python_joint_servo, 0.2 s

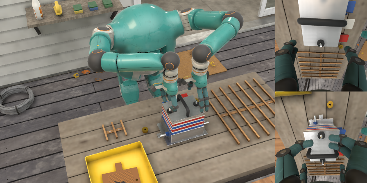R joints 129 48 -77 79 -75 97 62, 557 -63 184, 1 0 -100, -100 1 -1, 36, tips 0 -27 129, 12 26 131, -12 26 131. L joints 138 48 -91 79 -66 90 -122, 557 62 185, 0 0 -100, -100 0 0, 126, tips 0 74 145, 12 -73 147, -12 -73 147. Torso joints 370. Base. Camera 1437 -438 1146, -71 19 -68, 31 95 -5
right.servo_j([2.256, 0.830, -1.339, 1.387, -1.310, 1.699, 1.082])
right.gripper.move(0.036)
right.move_thumb(0.000, -0.027, 0.129)
right.move_index(0.012, 0.026, 0.131)
right.move_middle(-0.012, 0.026, 0.131)
left.servo_j([2.402, 0.838, -1.584, 1.371, -1.145, 1.572, -2.127])
left.gripper.move(0.126)
left.move_thumb(0.000, 0.074, 0.145)
left.move_index(0.012, -0.073, 0.147)
left.move_middle(-0.012, -0.073, 0.147)
torso.move(0.370)
base.move(0.000, 0.000, 0.000)

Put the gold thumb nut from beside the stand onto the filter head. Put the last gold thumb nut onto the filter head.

right.gripper.move(0.038)
right.move_thumb(0.000, -0.030, 0.133)
right.move_index(0.012, 0.029, 0.134)
right.move_middle(-0.012, 0.029, 0.134)
left.move_thumb(0.000, 0.075, 0.145)
left.move_index(0.012, -0.073, 0.146)
